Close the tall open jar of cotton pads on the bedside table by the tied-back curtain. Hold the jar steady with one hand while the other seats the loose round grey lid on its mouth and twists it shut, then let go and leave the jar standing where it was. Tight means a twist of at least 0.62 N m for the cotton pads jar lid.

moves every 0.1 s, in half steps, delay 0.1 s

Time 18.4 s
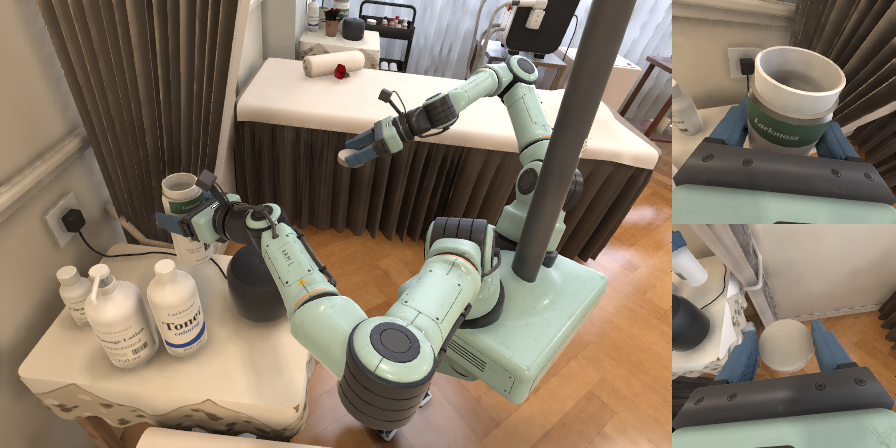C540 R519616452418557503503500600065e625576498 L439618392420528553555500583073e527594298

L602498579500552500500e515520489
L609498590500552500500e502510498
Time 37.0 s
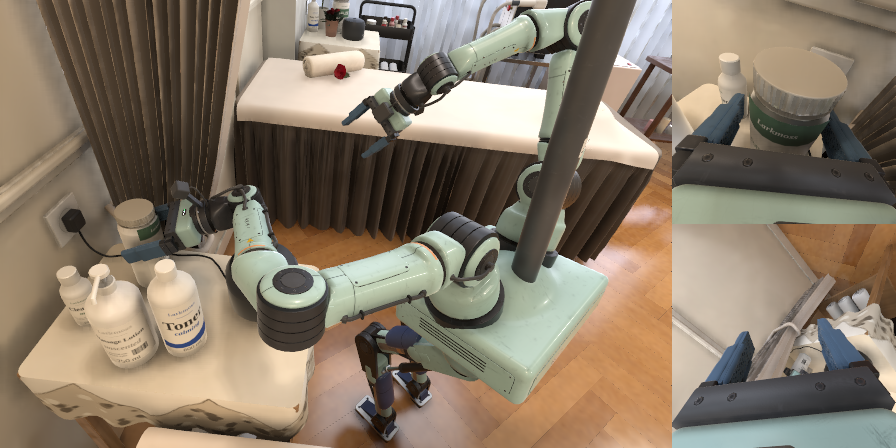C540 R522606452437577514558558442080e628537462 L416630382406528480480500598094e499597325

L576442515e521398512
L582438514e525416506
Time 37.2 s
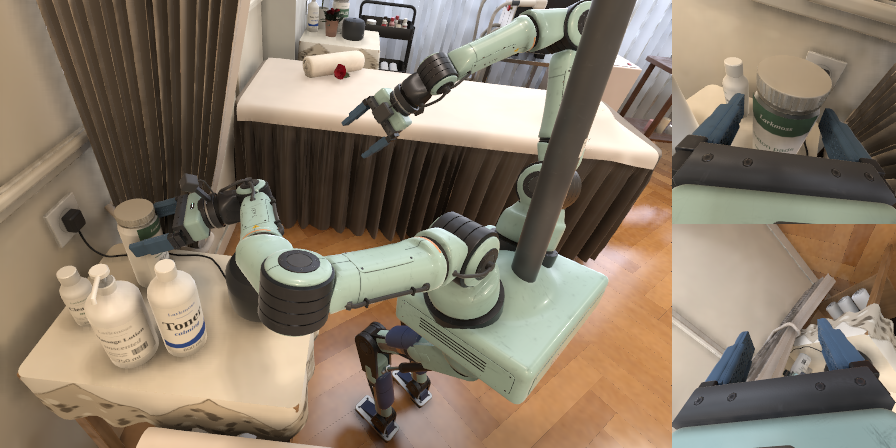C540 R522606452437577514558558442080e628537462 L421626383406528481480500598094e500588326

L586438518e522436504
L584440516e520450502
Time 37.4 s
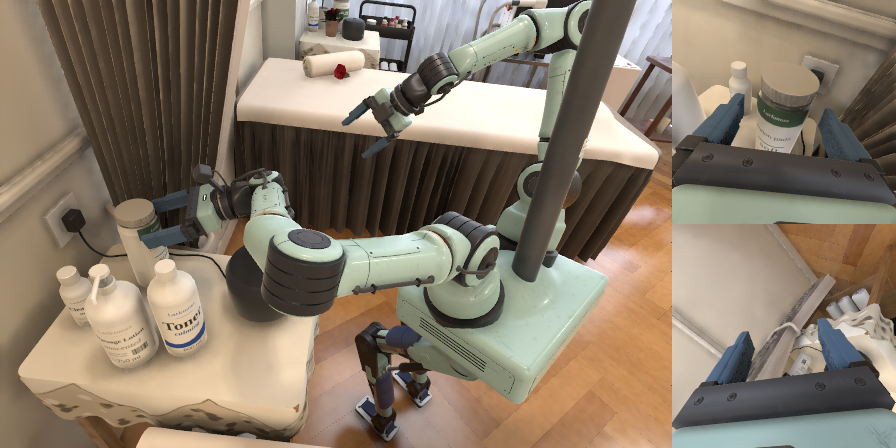C540 R522606452437577514558558442080e628537462 L428621384406528481480500598094e502582327

L578444515e520452504
L565452512e523444510
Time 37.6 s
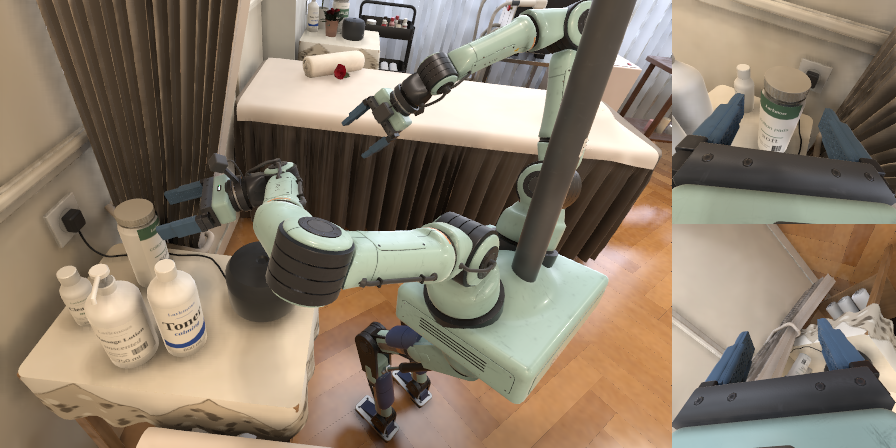C540 R522606452437577514558558442080e628537462 L435616386406528481480500598094e504578327

L551462511e523444514
L535474507
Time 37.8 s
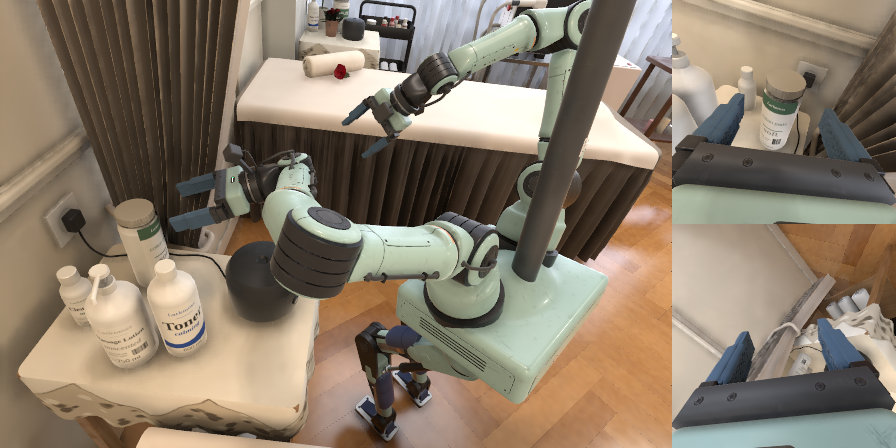C540 R522606452437577513558558442080e628537462 L440612387406528481480500598094e506573327

L521486506
L508494501
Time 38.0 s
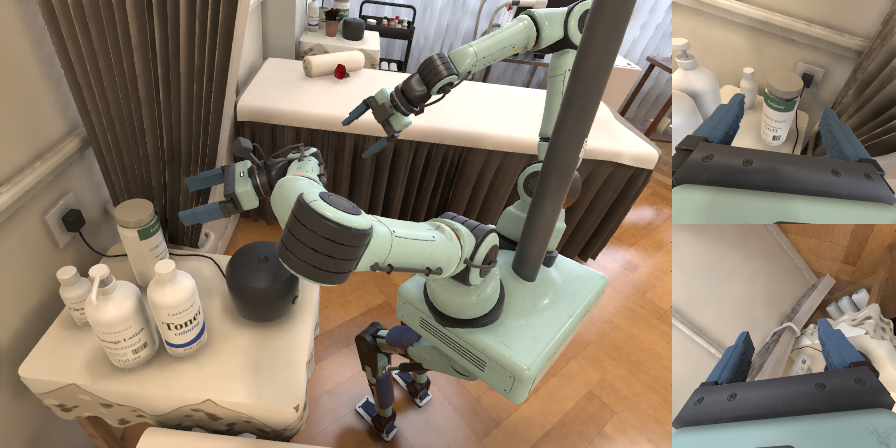C540 R522606452437577513558558442080e628537462 L443610388406528481480500598094e507571328

hold
hold
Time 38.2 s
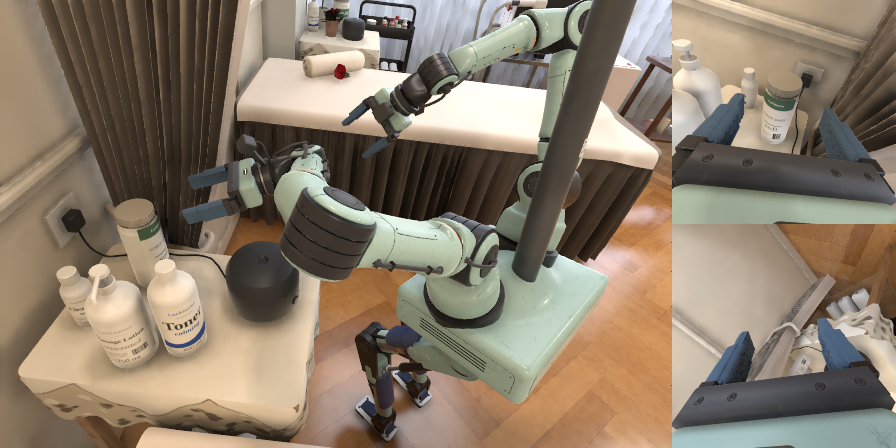C540 R522606452437577513558558442080e628537462 L443610388406528480480500598094e507571328

hold
hold
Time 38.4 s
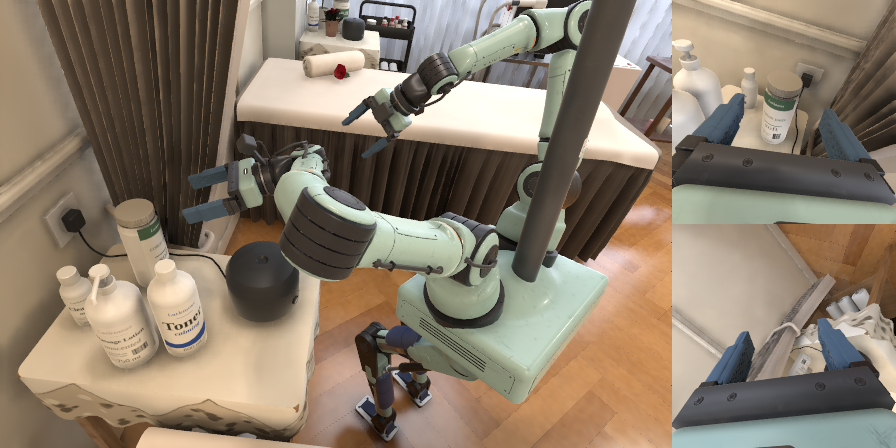C540 R522606452437577514558558442080e628537462 L443610388406528480480500598094e507571328

hold
hold
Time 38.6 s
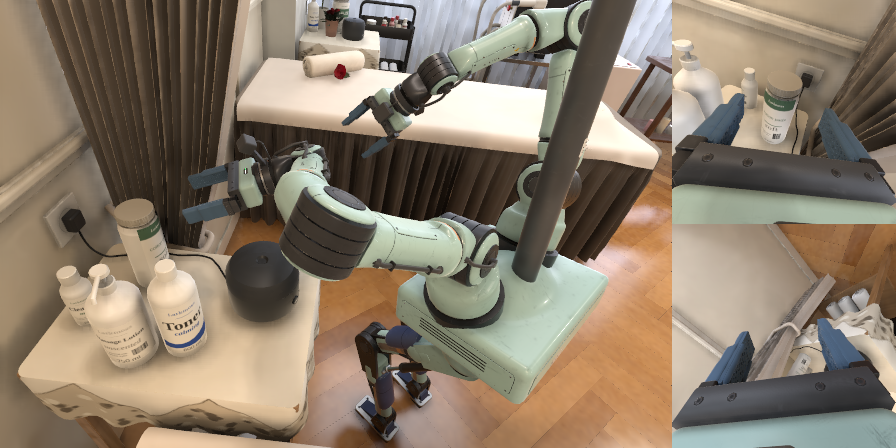C540 R522606452437577514558558442080e628537462 L443610388406528480480500598094e507571328

hold
hold
